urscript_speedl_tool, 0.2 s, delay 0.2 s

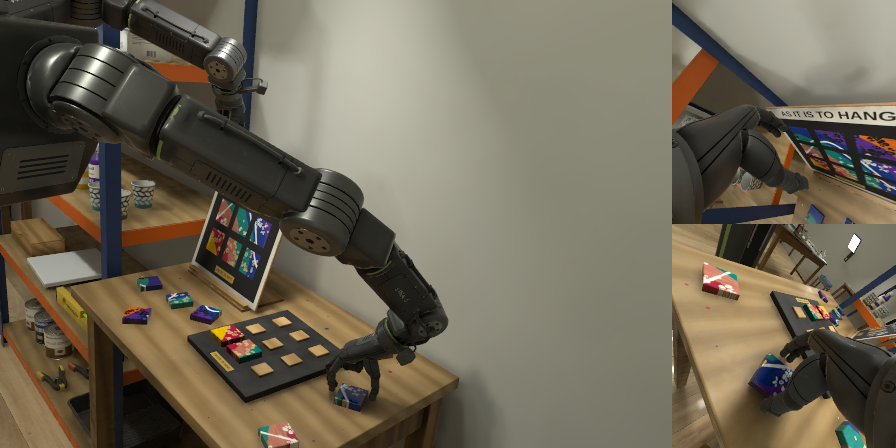R 98 584 839, 0 100 0, -95 0 31, 61, tips 12 2 105, 20 75 105, 6 76 105, -8 34 55, -18 33 50. L -206 234 1244, 0 100 0, 2 0 -100, 65, tips 12 0 105, 20 -78 105, 5 -78 105, -8 -34 55, -18 -33 50. Base. Camera 607, 4 31 95, 99 -11 0

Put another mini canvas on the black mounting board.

speedl(in_tool([0.000, 0.000, 0.000, 0.00, 0.00, 0.00]), a=5) # right
rq_move(150) # right
set_thumb([0.002, -0.005, 0.000]) # right
set_index([0.000, 0.000, 0.000]) # right
set_middle([0.000, 0.000, 0.000]) # right
set_ring([0.000, 0.000, 0.000]) # right
set_little([0.000, 0.000, 0.000]) # right
speedl(in_tool([0.000, 0.000, 0.000, 0.00, 0.00, 0.00]), a=5) # left
rq_move(48) # left
set_thumb([0.000, 0.000, 0.000]) # left
set_index([0.000, 0.000, 0.000]) # left
set_middle([0.000, 0.000, 0.000]) # left
set_ring([0.000, 0.000, 0.000]) # left
set_little([0.000, 0.000, 0.000]) # left
set_base([0.000, 0.000, 0.00])
